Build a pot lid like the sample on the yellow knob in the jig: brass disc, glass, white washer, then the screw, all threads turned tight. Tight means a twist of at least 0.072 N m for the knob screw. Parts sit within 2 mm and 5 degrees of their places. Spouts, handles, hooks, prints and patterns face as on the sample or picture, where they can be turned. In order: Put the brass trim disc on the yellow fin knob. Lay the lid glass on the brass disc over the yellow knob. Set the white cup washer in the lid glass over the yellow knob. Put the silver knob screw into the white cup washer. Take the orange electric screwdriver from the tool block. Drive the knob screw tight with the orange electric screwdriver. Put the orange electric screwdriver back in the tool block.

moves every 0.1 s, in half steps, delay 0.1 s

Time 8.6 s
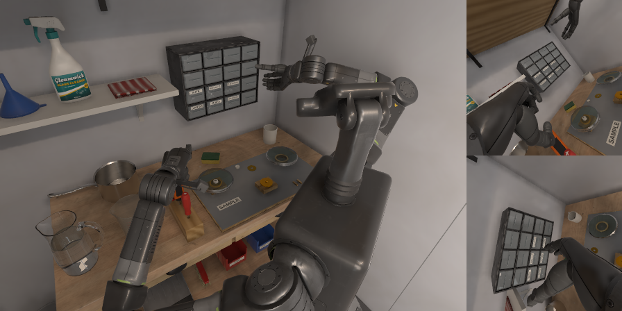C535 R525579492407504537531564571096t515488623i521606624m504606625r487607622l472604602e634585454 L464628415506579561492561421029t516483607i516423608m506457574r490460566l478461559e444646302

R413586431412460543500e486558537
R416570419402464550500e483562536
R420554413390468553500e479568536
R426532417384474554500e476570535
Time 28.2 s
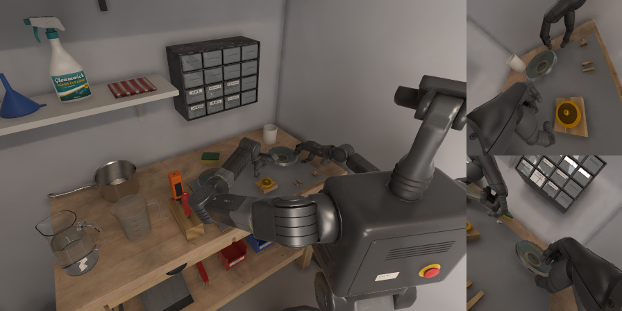C535 R580687509464586537440448561030t515524624i521569625m504569625r488570622l473572609e661674419 L529689486500600500454500411025t516481607i516425608m506457574r490460566l479461559e479651397

L429484586502486499500t500497500i500503500
L431486585503488501500
L430488584503488501500t500501500
L435500577501490502500t500501499i500502499m500500499r500500498l500500499
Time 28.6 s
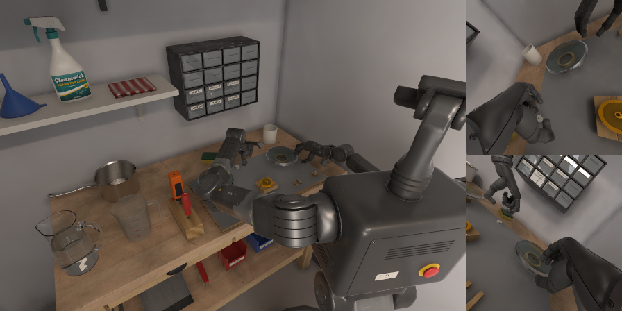C535 R580687509464586537440448561030t515524624i521569625m504569625r488570622l473572609e661674419 L514686503500600500462500407020t516477607i517429607m506457574r490460566l479461559e484646405

L446522565501494502500t500500499i500501500m500500501r499500500l500501500
L465540544i500502500m500499500
L483544521t500498500i500502500m500500498r500500498l500500499
L495536504i500499500m501500500r501500500l500500501
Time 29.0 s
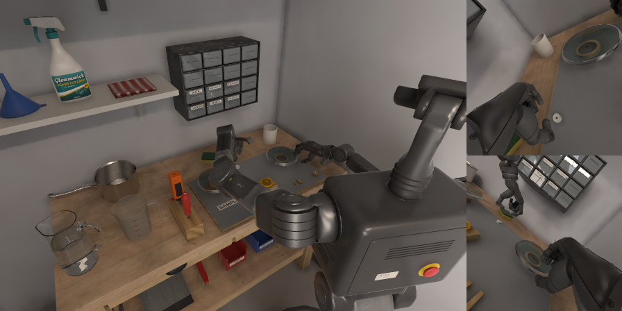C535 R580687510464586537440448561030t515524624i521569625m504569625r488570622l473572609e662674419 L504692515500600499466500406019t516478606i517431607m506456574r490460566l479461559e495641415

L499522498m500500501r500500501l500500501
L499510498t501500500
L501502497
hold
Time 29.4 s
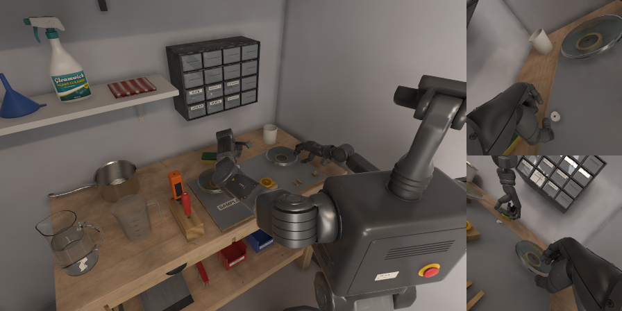C535 R580687509464586537440448561030t515524624i521569625m504569625r488570622l473572609e662674419 L503696516500600500466500406018t516476606i517429607m506456574r490460566l478461560e498642416

hold
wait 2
L501512493500498500500
L502524490
L503532488
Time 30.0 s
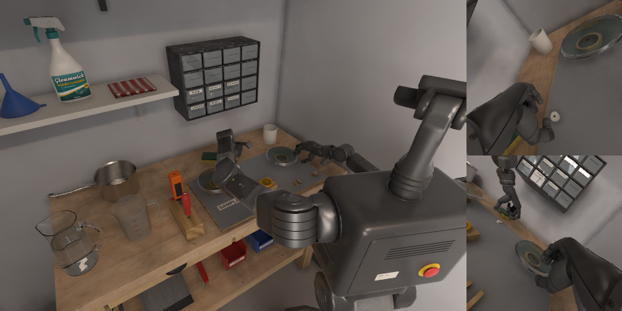C535 R580687509464586537440448561030t515524624i521569625m504569625r488570622l473572609e662674419 L503697515500600500466500406019t517476606i517429607m506456574r490460566l478461560e498643416

L503528492
L501526493
L503520497
L501512497
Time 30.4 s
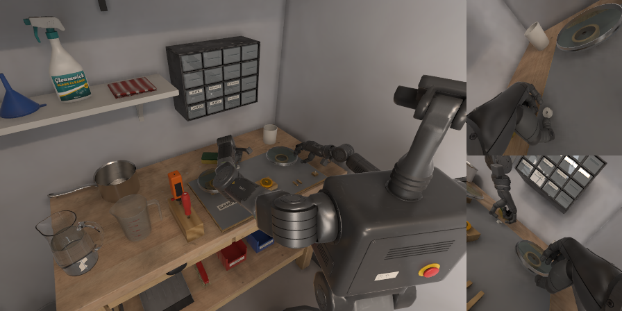C535 R580687509464586537440448561030t515524624i521569625m504569625r488570622l473572609e662674419 L504704514500600500466500406019t517476606i517429607m506456574r490460566l478461560e498646415

L501506497
L501500497500498500500
hold
hold
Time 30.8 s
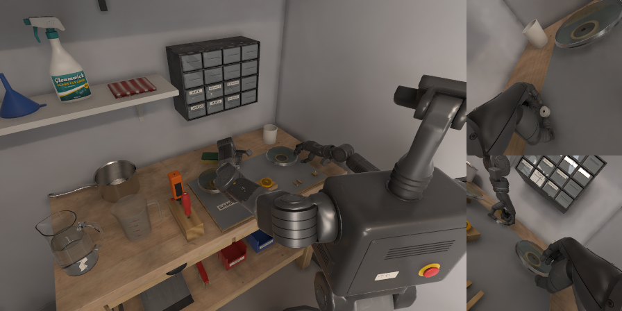C535 R580687509464586537440448561030t515524624i521569625m504569625r488570622l473572609e662674419 L504706514500600500466500406019t517476606i517429607m506456574r490460566l478461560e499646415

Lt500498500i500502500
Lt500495500i500505500
hold
Li500505500
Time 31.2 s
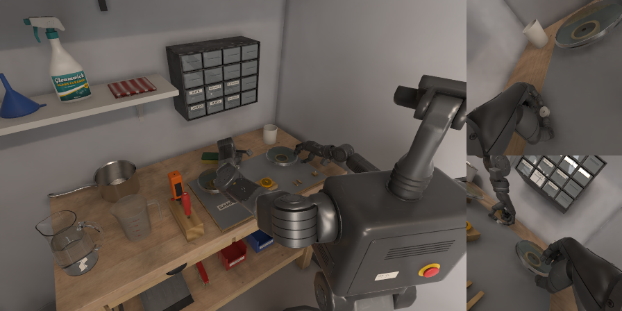C535 R580687509464586537440448561030t515524624i521569625m504569625r488570622l473572609e662674419 L504706514500600500467500406016t517474606i517432607m506456574r490460566l478461560e499647415

Li500505500
Lt500499500i500505500
Lt501498500i501505500
Lt501497500i501505500
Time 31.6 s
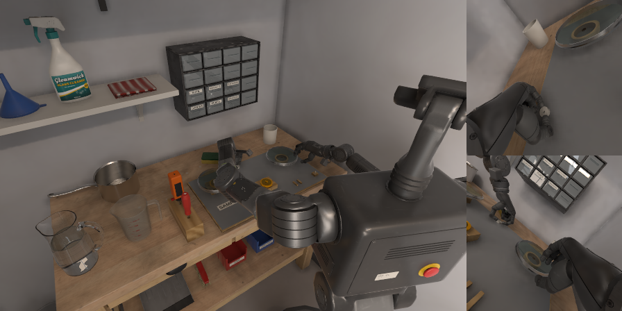C535 R580687509464586537440448561030t515524624i521569625m504569625r488570622l473572609e662674419 L504706514500600500467500406009t517471606i518438608m506456574r490460566l478461560e499647415

Lt500500499i500501499
Lt500499499i500501498m500500498r500500498l501499498
Lm500500497r500500497l501500497
Lt500497500i500503500m500500497r500500497l501500497
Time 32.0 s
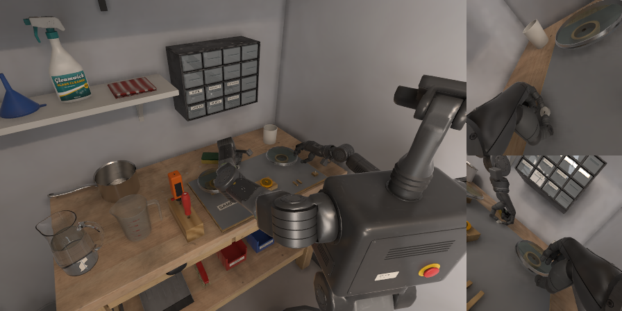C535 R580687509464586537440448561030t515524624i521569625m504569625r488570622l473572609e662674419 L504706514500600500467500406008t518471606i518439607m506456574r490460566l479461559e499646415

Lt500498500m500500497r500500497l500500498
Lm500500497r500499498l500499498
Li501504498r500499498
hold
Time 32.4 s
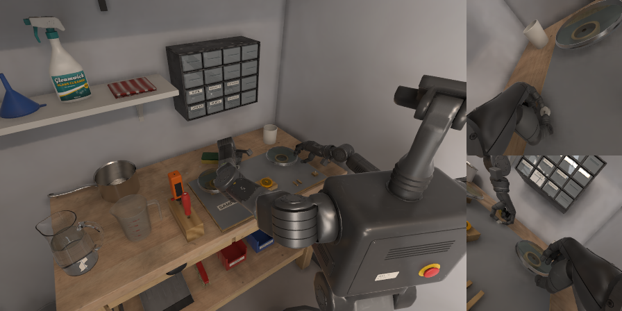C535 R580687509464586537440448561030t515524624i521569625m504569625r488570622l473572609e662674419 L504705514500600500467500406007t518469606i518438609m506456569r490459562l479460556e499646415

L500494496
L500482496
L500472491
L503464488e473492488
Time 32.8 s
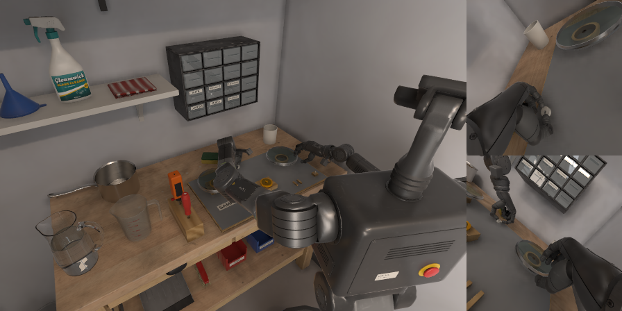C535 R580687509464586537440448561030t515524624i521569625m504569625r488570622l473572609e662674419 L504704514500600500467500406007t518470607i518439608m506456569r490459561l479460555e498646415

L505458476502502499500
L505444463502504499500
L508436444500506500500
L512426427500506500500
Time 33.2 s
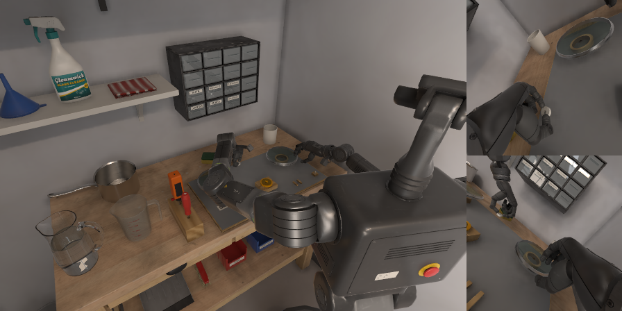C535 R580687509464586537440448561030t515524624i521569625m504569625r488570622l473572609e662674419 L505695508500600501466501406007t518470607i518439608m506456569r490459561l479460555e490646410

L515436410499508498500
L517456396497508499500
L519474389497508499500e436496424
L518484387499508498500
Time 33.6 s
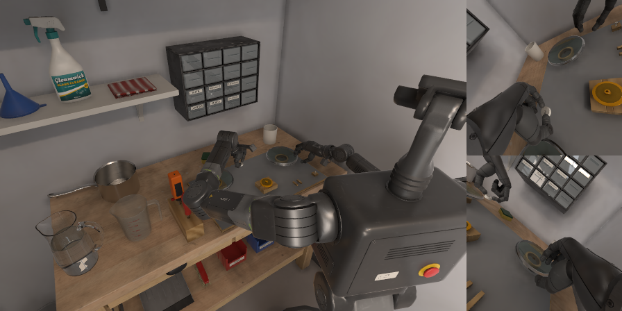C535 R580687509464586537439448561030t515524624i521569625m504569625r488570622l473572609e662674419 L508684490500600501461501408007t518470607i518439608m506456569r490459561l479460555e476646396

L519488384499508498500
L518490383497508499500
L518490387497508499500
L518492392499508498500
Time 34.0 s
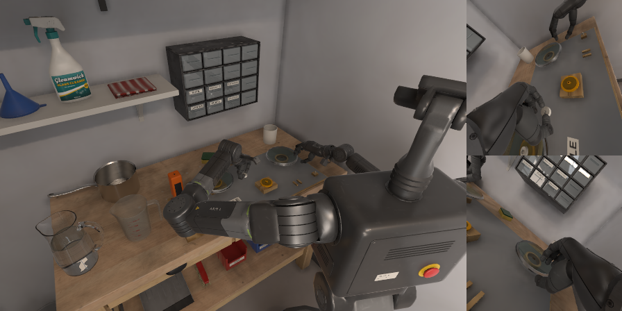C535 R580687509464586537439448561030t515524624i521569625m504569625r488570622l473572609e662674419 L511682467500600501456500410007t518470607i518439608m506456569r490459561l479460555e464644379

R501504502 L517492409500506500500
R494516507 L513494431498506501500
R490526513 L509494457
R489530514 L506496478499502498500
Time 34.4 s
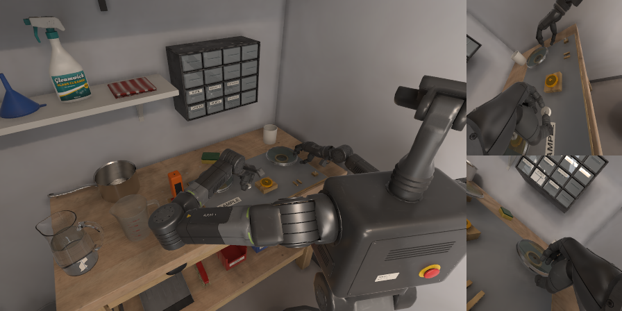C535 R579689510464586537439448561030t515524624i521569625m504569625r488570622l473572609e661674419 L514681450500600501452500412007t518470607i518439608m506456569r490459561l479460555e458639366

R490530513 L504496489
R491526510
R495518509
R498510505
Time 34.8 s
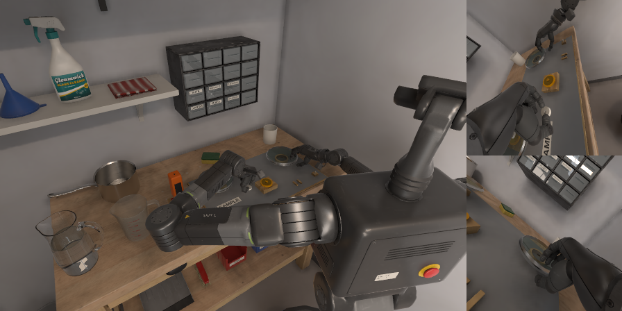C535 R577695513464586536439449561030t515524624i521569625m504569625r488570622l473572609e657673420 L515680448500600501452501412007t518470607i518439608m506456569r490459561l479460555e457638363

R500504500
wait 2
R502498499
Rt500506500i500495500m500495500r500495500l500495500
hold
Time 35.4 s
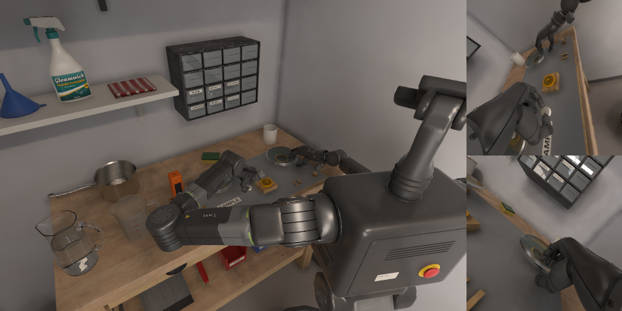C535 R576697514464586537439448561030t515524624i521569625m504569625r488570622l473572609e656673421 L515680448500600500452501412007t518470607i518439608m506456569r490459561l479460555e457638363

Rt500505500i500495500m500495500r500495500l500495500
Rt500504500i500495500m500495500r500495500l500495500
Rt500504500i500495500m500495500r500495500l500495500
Rt500505500i500495500m500495500r500497500l500495500
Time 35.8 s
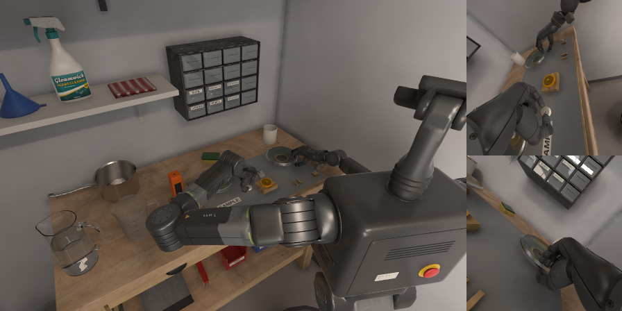C535 R576697514464586537439448561017t515531625i521563625m504563625r488564622l472565609e656673421 L515680448500600500452501412007t518470607i518439608m506456569r490459561l479460555e457638363

Rt500505500i500495500m500495500r500500499l500495500
Rt500505500i500494500m500495500l500495500
Rt500500499i500494500m500495500l500495500
Rm500500499l500495500
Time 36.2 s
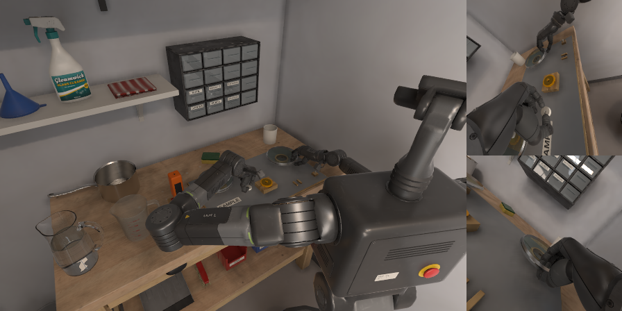C535 R576696514464586537439448561007t515535625i521557626m504557626r487563622l472559609e656673421 L515680448500600500452501412007t518470607i518439608m506456569r490459561l479460555e457638363

Rt502519493i499491496m500496497r500499500l500495500
Rt504535484i499484492m500493496r500497499
Rt507544475i498477488m501489495r501495498
Rt506541476i498477488m501488494r501494498
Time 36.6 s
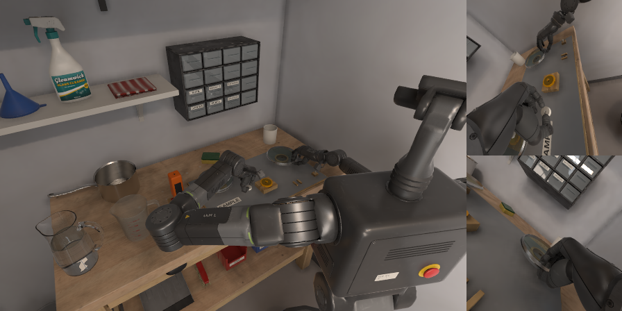C535 R576697514464586537439449561002t515538624i521555626m504556624r487563621l472553609e656673421 L515680448500600500452501412007t518470607i518439608m506456569r490459561l479460555e457638363

Ri497476487m501487494
hold
Ri498475487
hold
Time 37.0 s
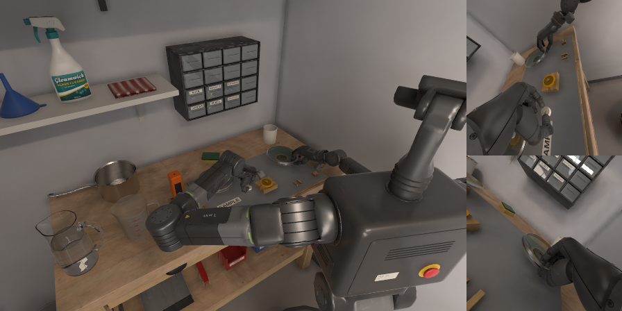C535 R576697514464586537439449561000t516540623i521555626m505555625r488561621l472552609e656673421 L515680448500600500452501412007t518470607i518439608m506456569r490459561l479460555e457638363

hold
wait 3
R505496498 L504498498
Rt504538477
hold
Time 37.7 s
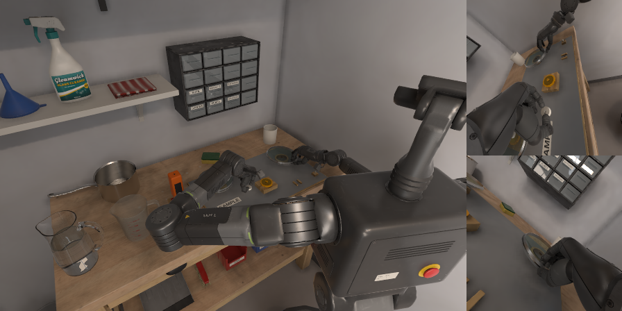C535 R576697514464586537439449561000t516540623i521555625m505555625r488561621l472552609e656673421 L515680448500600500452501412007t518470607i518439608m506456569r490459561l479460555e457638363

L504498498
hold
hold
R501484497
R500472496
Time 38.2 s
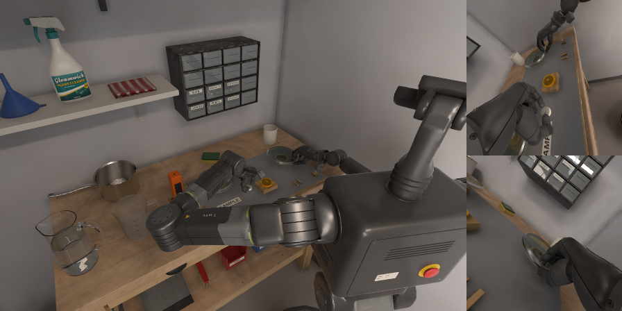C535 R577696514464586536439449561000t516540623i521555625m505555625r488561621l472552609e657673421 L515681448500600500452501412007t518470607i518439608m506456569r490459561l479460555e457638364

R498462490
R494460481502496499500m500487493
R487460466502486499500
R480460454504478498500
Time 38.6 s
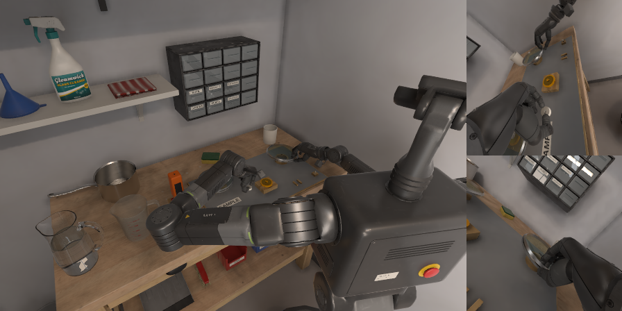C535 R576690511464586536438449559000t516540623i521555626m506555625r488561621l472552609e657673421 L515681448500600500452501412007t518470607i518439608m506456569r490459561l479460555e457638363

R473468438504470498500
R464476424503466497500
R461486417503464497500
R458492414503462497500
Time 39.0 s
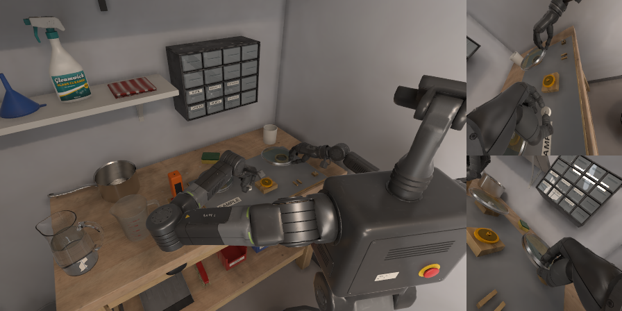C535 R570685500460586530427450547000t516540623i521555625m507555625r488560621l472552609e662671421 L515681448500600500452501412007t518470607i518439608m506456569r490459561l479460555e457638363

R459498413503462497500
R461498417503466497500t503538478m498486492
R467500425503474497500
R472502436502484499500
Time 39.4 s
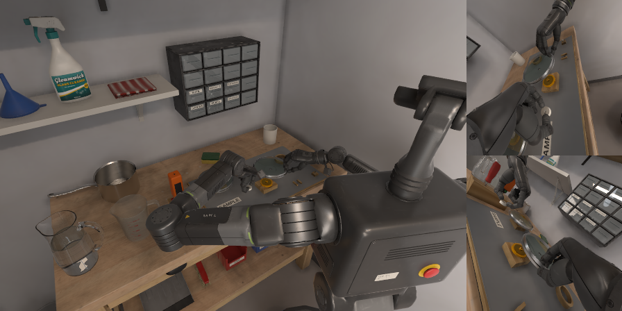C535 R562685482456587521416452525000t516540623i521555625m507555625r488560621l472552609e663671421 L515681448500600500452501412007t518470607i518439608m506456569r490459561l479460555e457638364

R477506449
R484508463
R493506479
R497502488
